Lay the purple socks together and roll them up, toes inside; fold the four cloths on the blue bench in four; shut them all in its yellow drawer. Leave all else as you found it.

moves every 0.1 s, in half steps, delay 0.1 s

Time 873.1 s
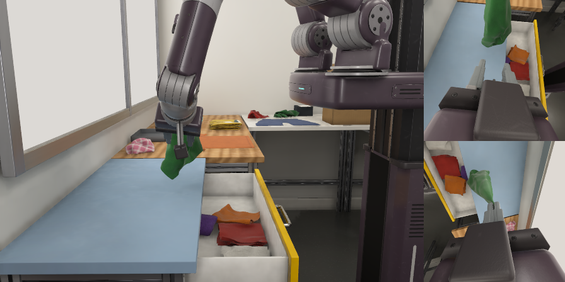C511 R478495511472596494405471492002e551404534 L481539460494557582599514498040e513444423

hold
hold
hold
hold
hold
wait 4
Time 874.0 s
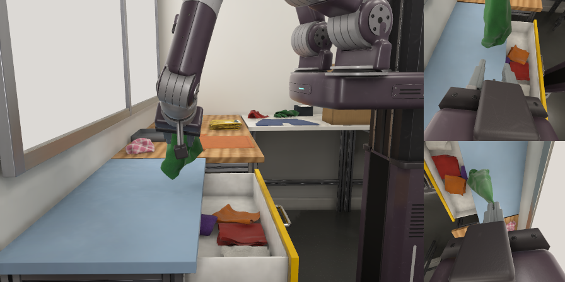C511 R478495511472596494405471492002e551404534 L481539460494557582599514498040e513444423

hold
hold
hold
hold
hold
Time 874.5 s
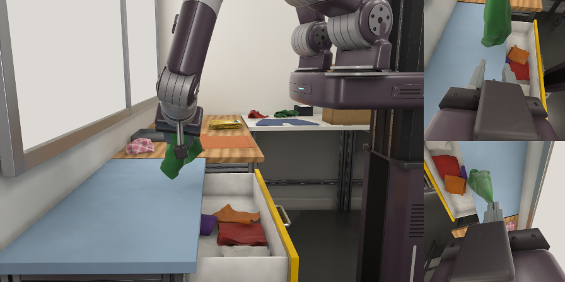C511 R478495511472596494405471492002e551404534 L481539460494557582599514498040e513444423

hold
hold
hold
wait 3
R502498502498508500500
R502498504494518500500
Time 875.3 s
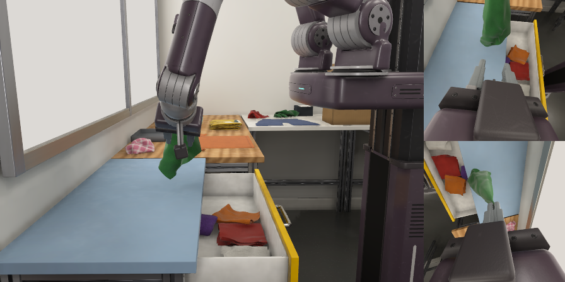C511 R478495511472596495404471493002e551404534 L481539460494557582599514498040e513444423

R502498504492526500500
R502498504492532500500
R502498504492536500500
R502498504492536500500
R502498504492536500500
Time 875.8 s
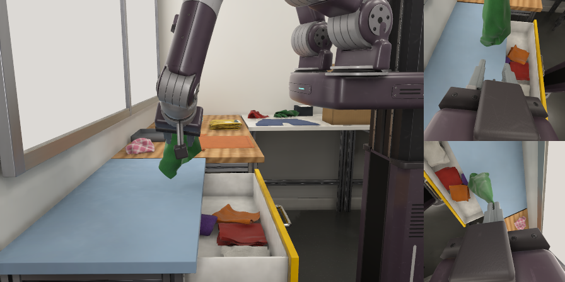C511 R478495512470595496407472522002e552404534 L481539460494557582599514498040e513444423

R502498504492536500500
R502496504492534498500
R502496504492534498500
R502498504492534500500
R502498504492536500500
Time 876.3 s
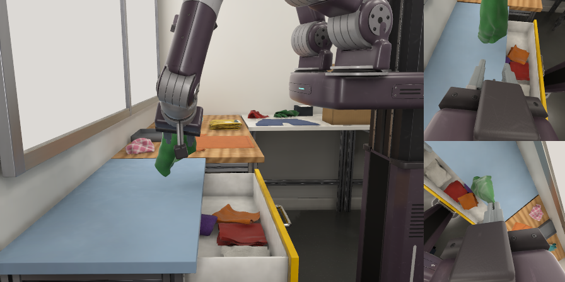C511 R478494512470595498419476553002e552404534 L481539460494557582599514498040e513444423

R502498504492536500500
R502498504492536500500
R502498504492534500500
R502498504490534500500
R504498504490534500500
